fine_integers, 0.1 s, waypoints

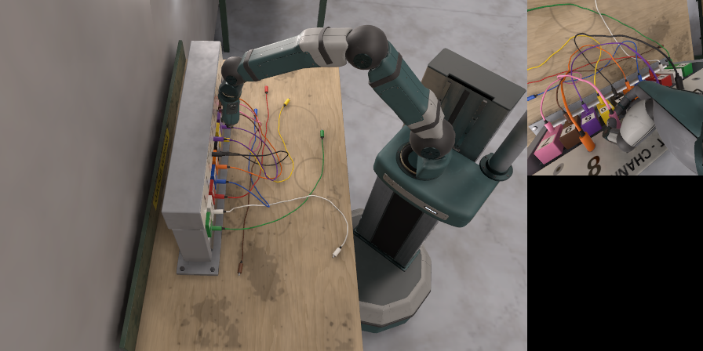R 296 -563 258, -21 -69 -69, 46 56 -69, 3, tips 20 33 106, 18 57 108, 7 45 62. Base. Camera 906 157 1340, -40 -36 -84, -67 74 0
29579,-56297,25763,-8144,-27656,12281,259,1967,3347,10635,1844,5707,10780,674,4506,6244,0,0,0

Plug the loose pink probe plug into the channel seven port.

29626,-56380,25745,-8280,-27605,12285,0,1865,4245,10189,2046,4862,10342,678,4481,6262,115,0,15
